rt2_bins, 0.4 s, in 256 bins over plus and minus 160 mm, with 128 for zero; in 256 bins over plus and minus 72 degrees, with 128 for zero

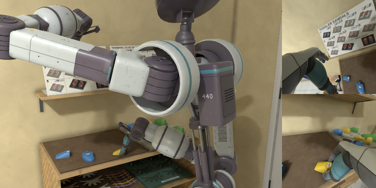R 524 -170 29, 39 23 -89, 51 -86 1, 20, tips 23 29 154, 23 85 155, 8 54 92. L 647 67 520, 0 0 -100, -100 0 0, 119, tips 22 14 152, 30 -130 154, 6 -130 154. Camera -485 877 688, 63 -75 -22, -77 -64 0

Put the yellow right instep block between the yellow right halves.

0 128 128 137 128 128 128 247 130 143 125 130 115 124 128 128 124 128 128 128 128 128 128 0 128 128 128 128 128 128 128 128 128
